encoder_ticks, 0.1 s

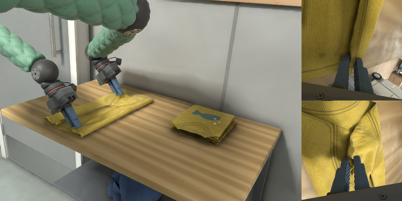R joints 80 -4 -114 56 75 -102 63, 861 78 855, 0 -66 -75, 1 -75 66, 9. L joints 75 44 -113 121 68 -27 81, 554 6 845, 1 -66 -75, 1 -75 66, 10. Torso joints 781. Base. Camera -13 -658 1283, 78 51 -37, 56 -82 5
2960,1999,755,2681,2901,885,2763,9,2902,2546,760,3420,2819,1741,2966,10,781,0,0,2048

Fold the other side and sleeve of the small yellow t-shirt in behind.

2962,2009,772,2696,2905,903,2769,20,2914,2542,759,3429,2804,1698,2992,20,781,0,0,2048
